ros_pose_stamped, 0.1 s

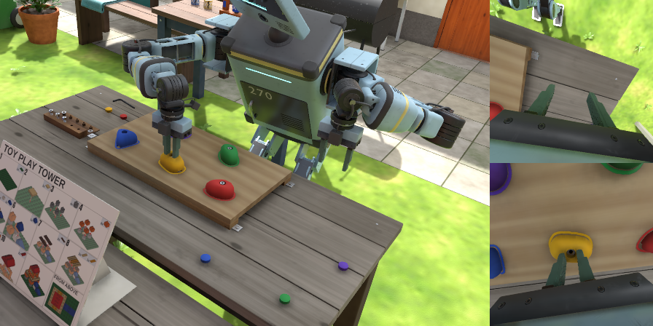R 544 -109 889, 0 0 -100, 1 100 0, 21. L 380 336 955, 0 0 -100, 0 100 0, 62. Base. Camera 1549 665 1684, -75 -39 -54, -51 85 9
right_pose: {position: {x: 0.5437, y: -0.1092, z: 0.8895}, orientation: {x: 0.007, y: 1.000, z: 0.000, w: 0.000}}
right_gripper: {position: 0.0213}
left_pose: {position: {x: 0.3801, y: 0.3359, z: 0.9552}, orientation: {x: 0.002, y: -1.000, z: -0.001, w: 0.002}}
left_gripper: {position: 0.0617}
base: {forward: 0.0000, left: 0.0000, turn_left: 0.000}

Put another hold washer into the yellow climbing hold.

right_pose: {position: {x: 0.5436, y: -0.1178, z: 0.8950}, orientation: {x: 0.006, y: 1.000, z: 0.000, w: 0.000}}
right_gripper: {position: 0.0276}
